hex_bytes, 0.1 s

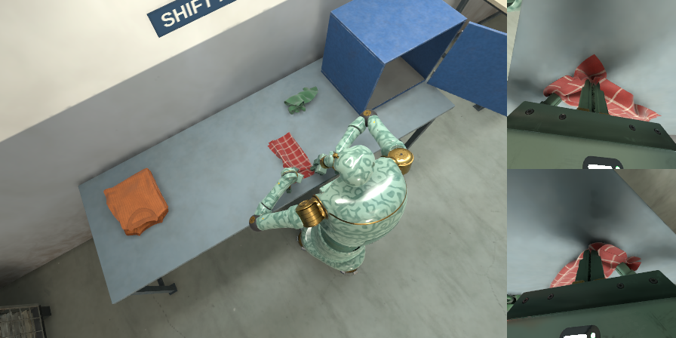R 180 1528 628, -46 88 12, -28 -1 -96, 2. L 80 1529 595, 21 90 38, -88 0 48, 2. Base. Camera 1547, -10 92 39, 99 11 0

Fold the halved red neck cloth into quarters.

806800803800800800FFF8017FE80A800800800FFD800800800
